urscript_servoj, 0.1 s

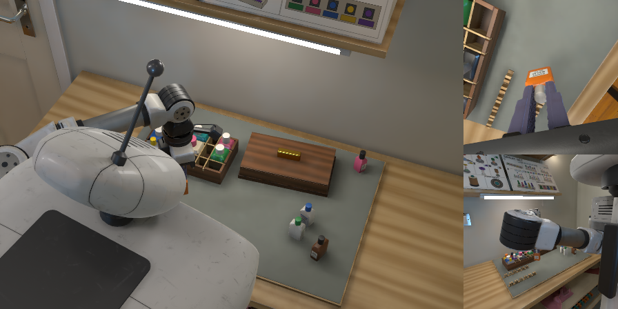R joints -95 105 78 128 70 90 9, 558 173 138, -1 -1 -100, -68 -74 1, 14. Torso joints 620. Base. Camera -230 -414 1303, 58 33 -75, 51 -86 1
servoj([-1.6625, 1.8310, 1.3637, 2.2272, 1.2281, 1.5761, 0.1511])
rq_move(222)
set_torso([0.620])
set_base([0.000, 0.000, 0.0000])

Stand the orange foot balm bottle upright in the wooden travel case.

servoj([-1.5287, 1.9123, 1.4055, 2.0871, 1.1930, 1.5390, -0.2045])
rq_move(255)
